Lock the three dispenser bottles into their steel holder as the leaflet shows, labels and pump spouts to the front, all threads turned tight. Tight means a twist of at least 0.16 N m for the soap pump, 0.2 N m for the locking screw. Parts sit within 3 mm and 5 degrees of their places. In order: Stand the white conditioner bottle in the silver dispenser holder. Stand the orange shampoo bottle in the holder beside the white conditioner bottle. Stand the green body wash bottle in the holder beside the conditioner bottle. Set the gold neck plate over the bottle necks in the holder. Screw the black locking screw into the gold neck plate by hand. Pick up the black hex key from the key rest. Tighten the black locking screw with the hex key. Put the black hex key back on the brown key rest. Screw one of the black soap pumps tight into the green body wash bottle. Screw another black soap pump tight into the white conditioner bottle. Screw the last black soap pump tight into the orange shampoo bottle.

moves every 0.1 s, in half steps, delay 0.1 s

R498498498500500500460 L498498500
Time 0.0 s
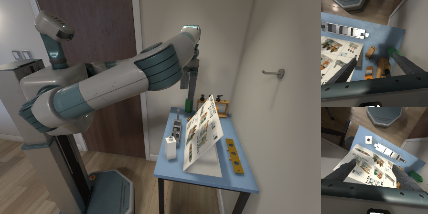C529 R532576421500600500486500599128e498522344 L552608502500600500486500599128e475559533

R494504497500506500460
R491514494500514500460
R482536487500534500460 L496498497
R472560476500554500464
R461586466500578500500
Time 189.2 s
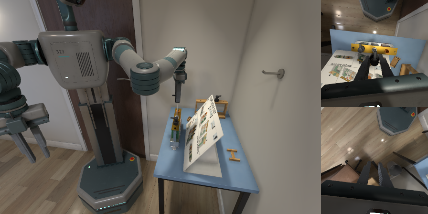C529 R402594336500600500582500557027e317528343 L525603454501600500494500600031e486543380

L498592502
L498586502
L498568502
L498548502
L496526503
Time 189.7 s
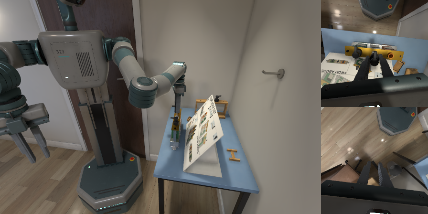C529 R402594336500600500582500557027e317528343 L525621454501600500494500600031e483556382

hold
hold
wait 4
L500498502
hold
hold
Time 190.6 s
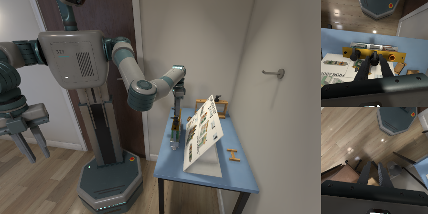C529 R402594336500600500582500557027e317528343 L525625454501600500494500600031e482558382

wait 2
L498502502
L498504502
L500508502
L500510502498498500500
L500512502
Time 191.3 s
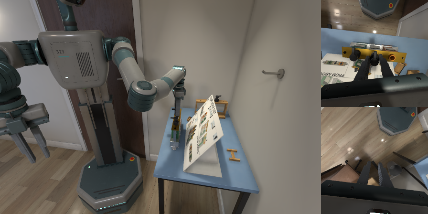C529 R402594336500600500582500557027e317528343 L526626454501600500494500600031e482559382

L498510502
L498510502
L498508502
L498508500
L498508500
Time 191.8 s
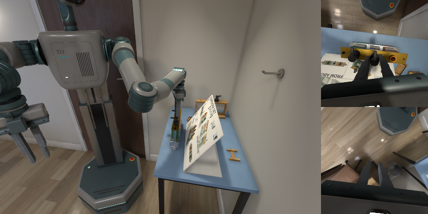C529 R402594336500600500582500557027e317528343 L526628454501600500493500600031e482560383

L498508502
L498508502
L498498502
hold
hold
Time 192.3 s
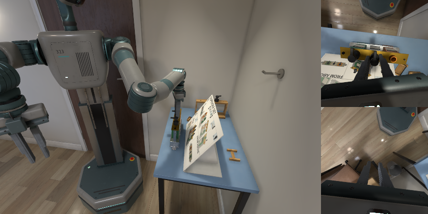C529 R401594336500600500582500557027e317528343 L526629454501600500493500600031e482561383

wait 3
L498500502
L498502502
hold
L498502502500508500500
L498502502500540500500
L498502502502580500500
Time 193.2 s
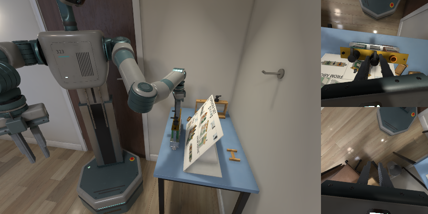C529 R402594336500600500582500557027e317528343 L526629454501600500493500600031e482561383

L498504502502610500500
L498504502502626500500e477544510
L498504502502630500500e483530507
L498504502502630500500e490508502
L498504502502630500500e490510502
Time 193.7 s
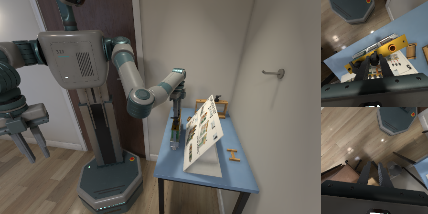C529 R401594336500600500582500557027e317528343 L526629454501600500559500581031e479568385

L498504502502630500500
L498504502502630500500
L498504502500624500500
L498502502500590500500
L498502502500552500500
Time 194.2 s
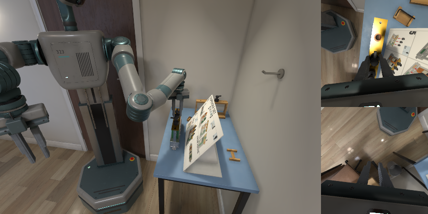C529 R402594336500600500582500557027e317528343 L526629454500600500600500504031e477575387

hold
hold
hold
hold
L498498502
hold
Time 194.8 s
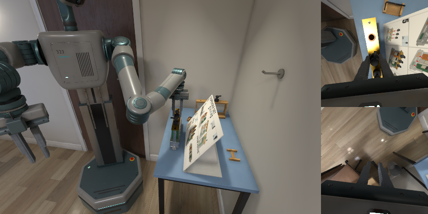C529 R402594336500600500582500557027e317528343 L526629454500600500598500481031e476578388

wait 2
L498498502500500500540
L498498502500500500540
L498498502500500500540
L500498502500500500513
hold
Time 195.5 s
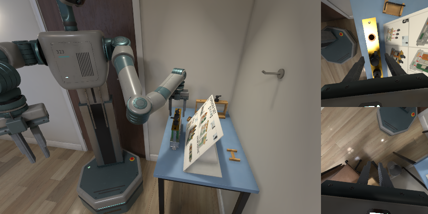C529 R402594336500600500582500557027e317528343 L526629454500600500598500481071e476578388

hold
L498500500500482500500
L498502502498442498500
L498502502498400498500
L498500502498372500500
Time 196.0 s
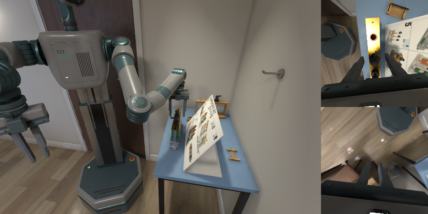C529 R402594336500600500582500557027e317528343 L526629454501600500600499498074e476577388

L498498500500360500500
L498498500500358500500
L498498500500358500500
L498496502498358500500
L498496502498358500500
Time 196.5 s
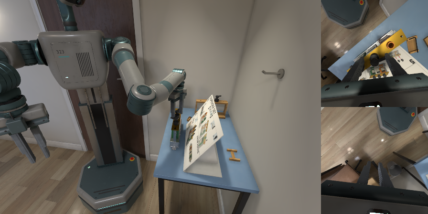C529 R402594336500600500582500557027e317528343 L526629454501600500557499582074e480564383

L498498502498356500500
L498498502498356502500
L498498502500356500500
L498496502500358500500
L496498501500358500500
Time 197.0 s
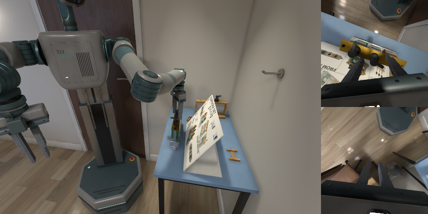C529 R402594336500600500582500557027e317528343 L526629454501600500460501592074e486549381

L498496502498358500500
L496498503498358500500
L498496502498374500500
L498498500500416500500
L498498500500458500500
